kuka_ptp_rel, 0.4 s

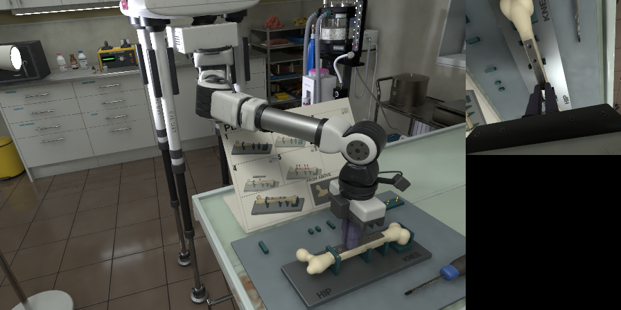R joints 28 95 -99 58 -81 85 -52, 902 4 90, -1 0 -100, 99 -15 -1, 8. Torso joints 670. Base. Camera 1257 -397 552, -82 35 -45, 43 90 -7

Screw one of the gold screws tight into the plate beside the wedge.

PTP_REL {A1 -0.22, A2 1.02, A3 -1.89, A4 0.24, A5 1.56, A6 -0.92, A7 48.18}
GRIP(0.0)
